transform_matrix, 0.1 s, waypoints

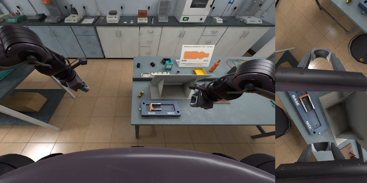R 398 -319 273, 34 -5 -94, 89 -33 33, 55. L 455 303 333, 33 4 -94, -74 -61 -29, 56. Base. Head 0 53. Camera 127 5 721, 60 0 -80, 0 -100 0
right matrix: 0.322 0.885 0.336 0.398 0.944 -0.326 -0.046 -0.319 0.068 0.332 -0.941 0.273; gripper: 0.055
left matrix: 0.589 -0.736 0.333 0.455 -0.790 -0.612 0.043 0.303 0.172 -0.288 -0.942 0.333; gripper: 0.056
base: 0.000 0.000 0.000
head: -0.001 0.930

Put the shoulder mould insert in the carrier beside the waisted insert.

right matrix: 0.322 0.885 0.337 0.397 0.944 -0.326 -0.044 -0.320 0.071 0.332 -0.941 0.272; gripper: 0.046
left matrix: 0.590 -0.737 0.330 0.455 -0.790 -0.612 0.046 0.302 0.168 -0.287 -0.943 0.334; gripper: 0.046
base: 0.025 -0.076 0.000
head: -0.015 0.932
